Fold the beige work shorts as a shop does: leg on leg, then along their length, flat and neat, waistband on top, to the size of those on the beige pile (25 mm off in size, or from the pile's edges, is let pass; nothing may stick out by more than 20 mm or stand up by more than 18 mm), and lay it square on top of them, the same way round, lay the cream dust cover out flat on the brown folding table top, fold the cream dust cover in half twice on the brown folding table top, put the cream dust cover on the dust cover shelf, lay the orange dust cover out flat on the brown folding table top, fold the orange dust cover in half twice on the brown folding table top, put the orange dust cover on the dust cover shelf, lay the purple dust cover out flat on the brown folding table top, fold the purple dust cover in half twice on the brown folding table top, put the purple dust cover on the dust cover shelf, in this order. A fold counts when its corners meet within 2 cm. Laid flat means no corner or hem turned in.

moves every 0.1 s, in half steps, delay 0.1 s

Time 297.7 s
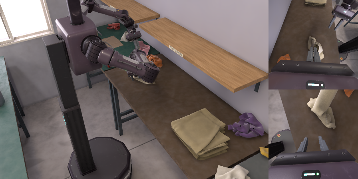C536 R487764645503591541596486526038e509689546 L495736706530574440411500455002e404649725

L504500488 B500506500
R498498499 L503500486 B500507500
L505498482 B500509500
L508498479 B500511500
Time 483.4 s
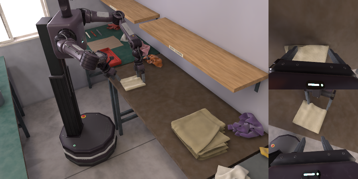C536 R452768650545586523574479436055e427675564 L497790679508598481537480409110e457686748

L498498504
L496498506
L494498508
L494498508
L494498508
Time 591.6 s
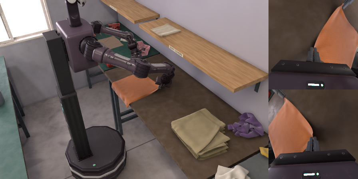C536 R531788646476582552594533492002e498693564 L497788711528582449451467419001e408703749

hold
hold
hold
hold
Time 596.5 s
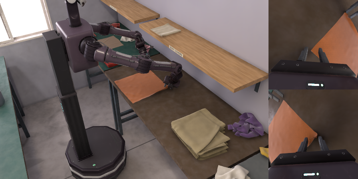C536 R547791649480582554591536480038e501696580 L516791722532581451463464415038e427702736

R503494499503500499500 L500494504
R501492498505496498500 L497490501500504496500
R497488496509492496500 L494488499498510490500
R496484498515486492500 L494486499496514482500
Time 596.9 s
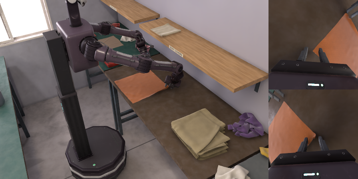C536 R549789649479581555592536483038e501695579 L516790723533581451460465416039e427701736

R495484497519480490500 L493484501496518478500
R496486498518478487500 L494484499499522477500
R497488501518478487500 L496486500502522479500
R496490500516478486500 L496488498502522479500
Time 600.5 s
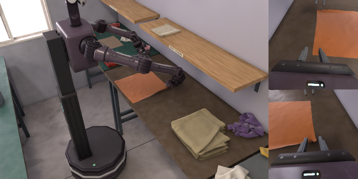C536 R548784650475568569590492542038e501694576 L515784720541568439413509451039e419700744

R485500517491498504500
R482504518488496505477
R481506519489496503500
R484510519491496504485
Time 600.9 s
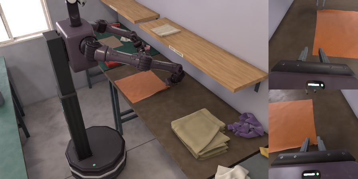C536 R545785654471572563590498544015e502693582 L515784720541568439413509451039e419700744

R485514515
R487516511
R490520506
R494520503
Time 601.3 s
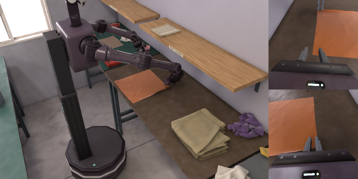C536 R543789657469573561589500545012e501695587 L515784720541568439413509451039e419700744

R495516497
R498508495
R502500492
R500498491
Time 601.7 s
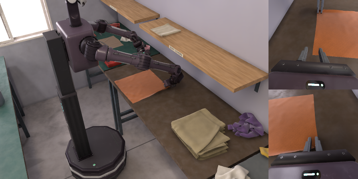C536 R544792656469573561589500545012e501697588 L515784720541568439413509451039e419700744

R502498488
R506498485
R506498485
R506498485
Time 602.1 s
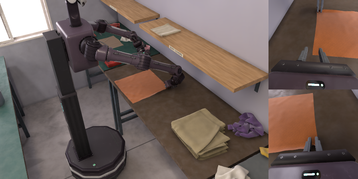C536 R546792654469573561589500545012e500697589 L515784720541568439413509451039e419700744

R506498485
R505498487e499502506
R506498485e499502506
R505496482e498508512
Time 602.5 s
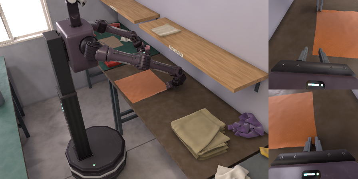C536 R548792651469573561589500546012e501697589 L515784720541568439413509451039e419700744

R504496484e496510516
R505498487
R506498485
R503498486
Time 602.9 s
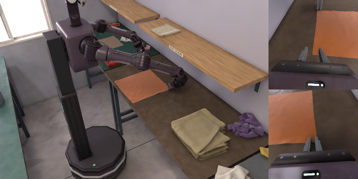C536 R550792648469573561589500545012e500698590 L515784720541568439413509451039e419699744

R502498488
R497496492
R496496495
hold
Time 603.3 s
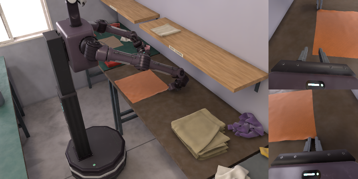C536 R551792646469573561589500546012e500699590 L515784720541568439413509451039e419700744

R497492496
R499484493500500500512
R497474494
R493468501503502499524
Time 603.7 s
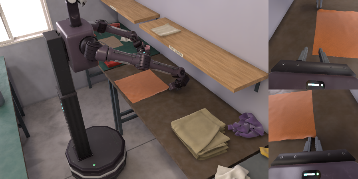C536 R552790645469573561589500545012e501696588 L515784720541568439413509451039e419700744

R490468511505502498500
R487474516507502499500
R487482516507502499500
R490490511504500500500
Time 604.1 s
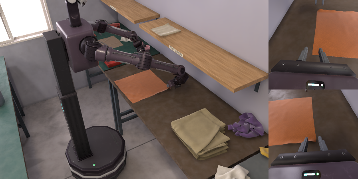C536 R550784648471570565590497544036e502693582 L515784720541568439413509451039e419700744

R493494505
hold
hold
hold
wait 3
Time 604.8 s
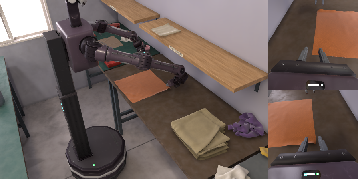C536 R550784649470570565590497544036e502693582 L515784720541568439413509451039e419700744

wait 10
R495502502497500501504 L496502495500504504500
R493506505496498503500 L496508491500506509500
R491514509494496503500 L499512488500508513500
R490516511493494505500 L497516487498508517500
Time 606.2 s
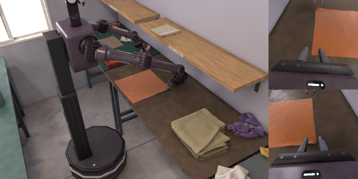C536 R549786650468571563589500546040e502694587 L515786718534570437411503455039e426699739

R490516511 L497518487498506512500
R489518508497498501500 L497518489501504507500
R489520503 L497518489e517510471
R488516505 L496518491500500500505e511514479
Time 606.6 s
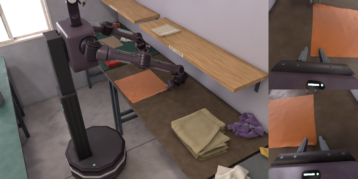C536 R548790652465572560588503548040e500697593 L516790716527572436409497458039e433700731

R489512503 L494514495e509514478
R493508501 L495508497e507510481
Le506510485
hold
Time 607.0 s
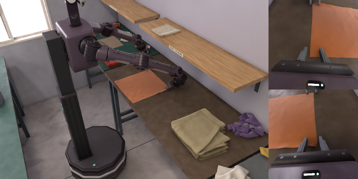C536 R547793652465572560588503548040e499701596 L515792716528571435409497458043e433701729

hold
hold
R496502500498500499495 L496506498502498501493
hold
hold
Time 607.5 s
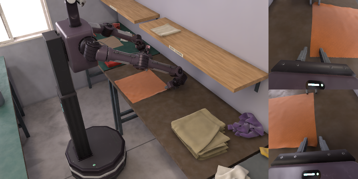C536 R547793652465572560588503548040e499701596 L515793716528571436410497457043e433701729

hold
R496502500500500500500
hold
R495502497500500500494 L493506496502500501494
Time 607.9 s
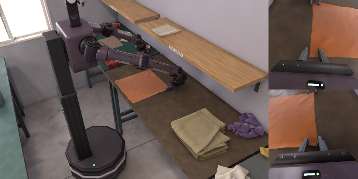C536 R547793652465572560588503548035e499701596 L516793716528571436410497457036e433701729

R493504496 L491506495
R491504495498500499495 L491506495500500500494
R489504494 L489506494
R489504494498500499495 L488506496502500501495
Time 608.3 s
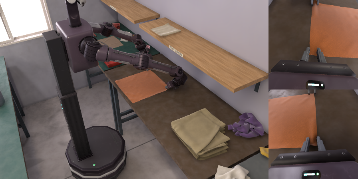C536 R547793652465572560588503548024e499700595 L515793715528571435409497458024e433701730

R489504494 L488506496
R491504495500500500495 L491506495502500501495
R488504494 L487506495
R489504494498500499496 L488506496500498500496
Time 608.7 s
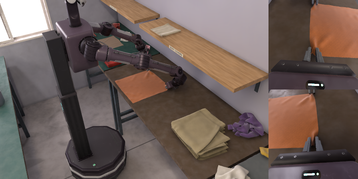C536 R546793651464571560588503548013e500699593 L514792715527571436409497458014e431700732

R488504494 L487506495
R489504494498502499497 L488506496502500501497
R488504494 L487506495
R491504495500500500495 L488508496502500501495
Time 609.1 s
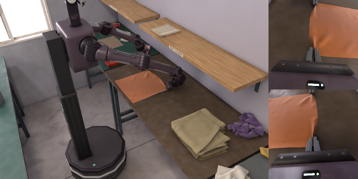C536 R545793651465572560588503548003e500698590 L513792714528571436410497458004e429700734

R489506494 L487508495
hold
hold
hold
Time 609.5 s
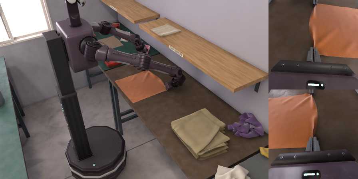C536 R544793651465571561588502548002e500698589 L513792714528571436410498457002e429700735

hold
R488504494 L487506495
R486500493498500499500 L483502493502500501500
R482494491499500497500 L480498492502500496500
R479486489501500494500 L478490491503500495500
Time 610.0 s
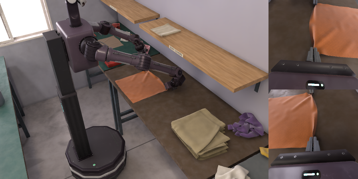C536 R543792650466572561588502548002e501696584 L511792713529572436410498457002e425700739

R479480489504500493500 L478480491503500495500
R480478490504500493500 L480476490504500493500
R481480493503500495500 L482480491504500493500
R481480493503500495500 L481482493503500495500
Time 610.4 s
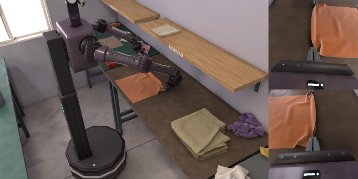C536 R539789648470572562588496548002e501692573 L507789711532572438410504457002e417698746

R483482493503500495500 L483484493503500495500e480506512
R489486494 L488488494e488506505
R493492496 L491492495
hold
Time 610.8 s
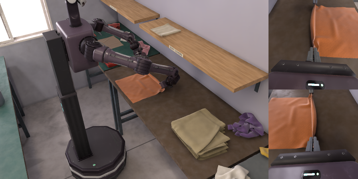C536 R537786646472572563588493547002e500691567 L505786710534572439410507457002e413698748

R497498501501500498500
hold
hold
R493488496501500498500 L492490498502500496500
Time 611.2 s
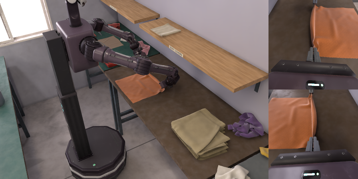C536 R537786647472572563588492547002e500690567 L505786710534572439410507458002e413698749

R487478495502500496500 L487478495503500495500
R478468491504500493500 L478468491502500492500
R471462487505500491500 L473460486503500490500
R468460483506500489500 L470460484506500489500
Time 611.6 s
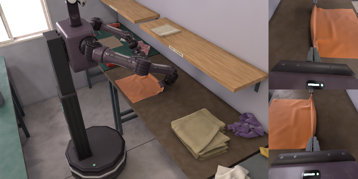C536 R533781645475572565587488547002e497687557 L501781709537572441410512457002e405696753

R465460484506498489500 L466462483506500489500
R464466483505498491500 L464468483505500491500
R462472482506500492500 L460472482505500491500
R458476481506500492500 L459476479503500490500
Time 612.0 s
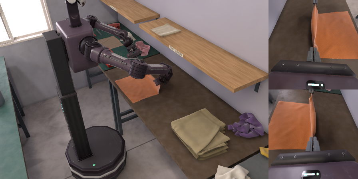C536 R526773641480571567586480547002e491684545 L494773705543571444411520458002e394693757

R456478480505500491500 L457478478503500490500
R457480478505500491500 L457480478505502491500
R456486477504500493500 L456486477504502493500
R453492478504500493500 L454494476503500495500
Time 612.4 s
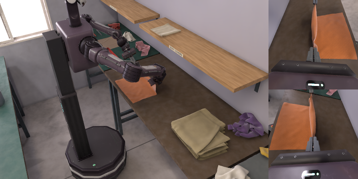C536 R517768637485570570584472546002e483681535 L485768700547570446413528459002e384691759

R453498478503500495500 L455498479504500493500
R453504478503500495500 L455504479504500493500
R453510478503498495500 L454510476501500494500
R455514479 L456512477500500496500
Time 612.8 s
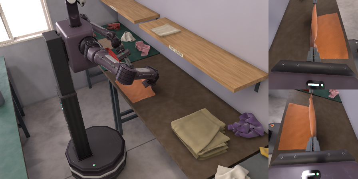C536 R507769632488569571583468545002e476680528 L475769695551569448414533460002e376691760

R456516480502500496500 L457516478502500496500
R457520478 L459520479
R457522478 L459522479
R460524482 L460526482
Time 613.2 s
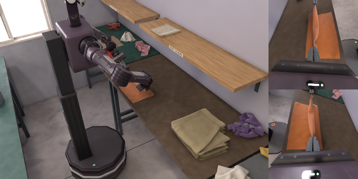C536 R497773627489569572582466545002e472679525 L466773690552568448415534460002e370691759

R464530483 L462532482
R464534483 L464534482
R466534483 L466534483
R468536483 L468534483
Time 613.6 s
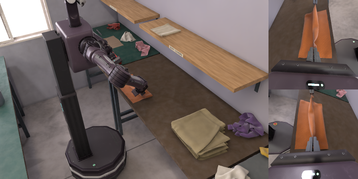C536 R489780623489569572582466545002e471679524 L458780686552568448415534460002e368694758

R472536485 L470536484
R479528489 L477528488
R486516493 L488516494
L494508499
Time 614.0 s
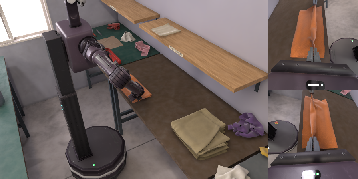C536 R484787620489569572582466545002e471681525 L453787683552568448415534460002e368696757

R496500498 L496502500
hold
R497500501
hold
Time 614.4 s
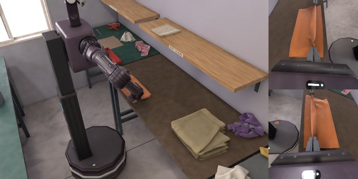C536 R484787620489569572582466545002e471681525 L452788683552568448415534460002e368696757

hold
R500500500 L500500500
L502500501
hold
hold
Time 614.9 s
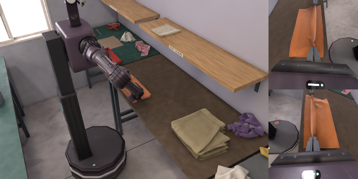C536 R484788620489569572582466545002e471681525 L453788683552568448415534460002e368697757

hold
R500504500 L497504501
R501508498 L497510501
R501510498 L498512499
R501510498500500500515 L500510500500500500514
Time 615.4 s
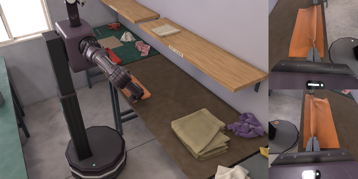C536 R484789620489569572582466545002e472682526 L453789683552568448415534460002e368698757

R499506497500500500506 L498506499500500500506
hold
hold
L499498502
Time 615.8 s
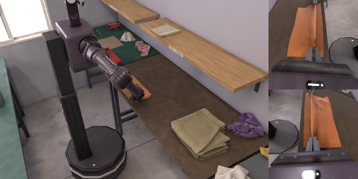C536 R484790620489569572582466545006e473683526 L453790683552568448415534460006e369698757

hold
R499498502501500498507 L497498501500500500507
R496498500 L495498497
R491496495500500500513 L491496495500500500514
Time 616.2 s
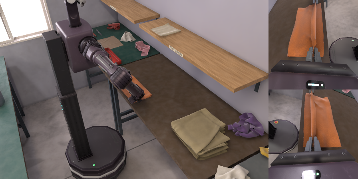C536 R484790620489568572582465545006e472682526 L453790683552568448415534460006e368698757

R489496494 L489496494
R488496496500500500506 L489496494501500498519
R489496494 L490496497
R491494495500500500507 L490496497500500500507
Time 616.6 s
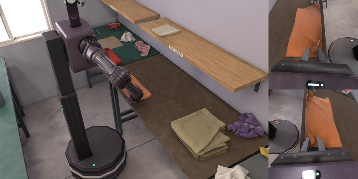C536 R482789619489568572582465545025e471682525 L451790682552568449415535460026e367697757

R491494495 L490496497
R488496496 L488496496
R488496496 L489496494
R491494495 L491494495
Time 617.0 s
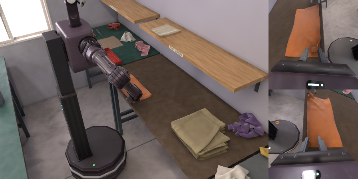C536 R481789618489568572582466545032e470681524 L449789681552568449415535460033e366697757

R492490494 L492490498
R494482495 L491484500
R497472494 L492472503
R500466491 L493464505
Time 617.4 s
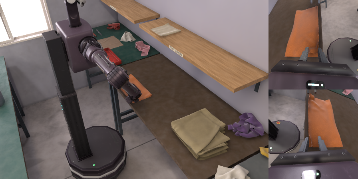C536 R480786617489568572582466545032e467678522 L447786681552568449415534460033e363694757

R505464494496500507500 L497464510496500507500
R515466497493500514500 L503468515493500514500
R524474501490500520500 L510474519490500520500
R527480505489500521500 L513478518487500520500
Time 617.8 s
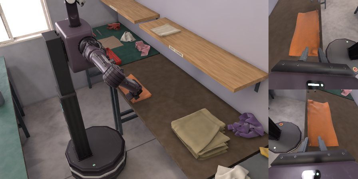C536 R482778615484570570585473546032e465676521 L447779684547570446413527459033e363690758

R520486506492500516500 L511486514491500518500
R510490503494500511500 L505492507494500511500e518494505
R503494499
L497498501499500502500
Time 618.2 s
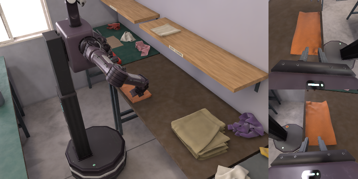C536 R486776616476572566587486547032e468677522 L450776686539571442411515457033e365688759

hold
hold
hold
hold
hold
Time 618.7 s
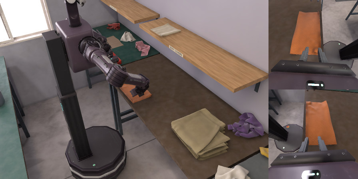C536 R486776616476572566587485547032e468677522 L450776686539571442411514457033e366689759

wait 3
R501502503500502500500 L504502497501498498500
R503506506500506500500 L509506496501494498500
R507510508500510500500 L514510494502490501500
R510514507498512499500 L520514492502488501500
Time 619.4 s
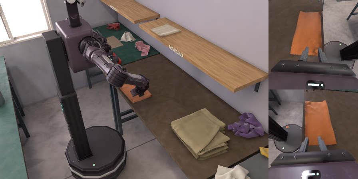C536 R487777617478572566588486544032e469677523 L451777686541571443412514455033e367690759

R509518509499512497500 L520516492503488499500
R509518509499512497500 L516518490501488498500
R506520505499512497500 L514520491501488498500
R504522505498510499500 L513524493502490501500
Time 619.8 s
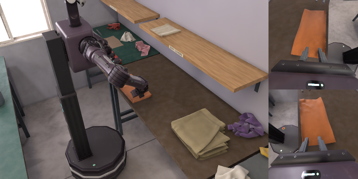C536 R490781619485573567592485536032e470679524 L456781684546572448417515447033e371694758

R503526504500506500500 L509526496502494501500
R499528502500504500500 L505528496500496500500
R498526499 L497528496
R495524497 L492526498
